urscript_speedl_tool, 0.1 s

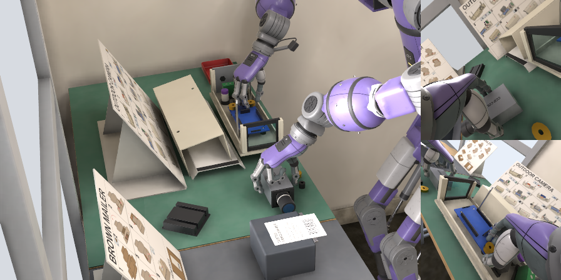R 59 923 1672, 0 100 0, -80 0 -60, 30, tips 15 24 124, 24 69 126, 6 69 125, -10 40 66. L 103 964 1322, 0 100 -2, 98 0 21, 71, tips 15 -4 125, 24 -89 126, 6 -90 125, -10 -40 66. Base. Camera 959, -3 53 85, 100 6 0

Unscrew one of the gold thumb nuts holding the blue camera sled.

speedl(in_tool([0.002, 0.006, 0.001, 0.01, 0.02, 2.01]), a=5) # right
rq_move(176) # right
set_thumb([0.000, 0.000, 0.000]) # right
set_index([0.000, 0.000, 0.000]) # right
set_middle([0.000, 0.000, 0.000]) # right
set_ring([0.000, 0.000, 0.000]) # right
speedl(in_tool([0.000, 0.000, 0.000, 0.00, 0.00, 0.00]), a=5) # left
rq_move(68) # left
set_thumb([0.000, 0.000, 0.000]) # left
set_index([0.000, 0.000, 0.000]) # left
set_middle([0.000, 0.000, 0.000]) # left
set_ring([0.000, 0.000, 0.000]) # left
set_base([0.000, 0.000, 0.00])
